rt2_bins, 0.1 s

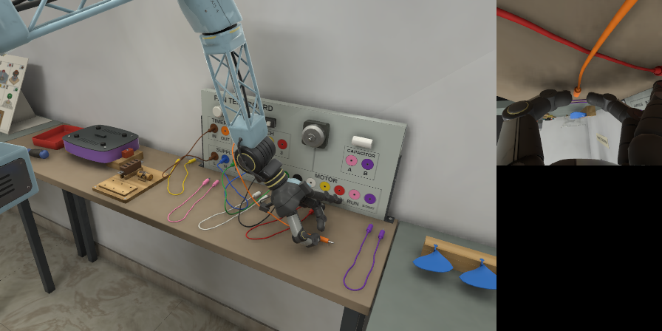R 607 -523 18, 2 -67 -74, 99 -11 12, 23, tips 0 -24 158, 30 125 156, 0 22 160, -30 124 157. Camera -171 -590 601, 84 29 -45, 34 -94 2

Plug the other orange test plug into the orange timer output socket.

0 128 128 125 128 128 128 217 128 128 128 128 128 128 128 128 128 128 128 128
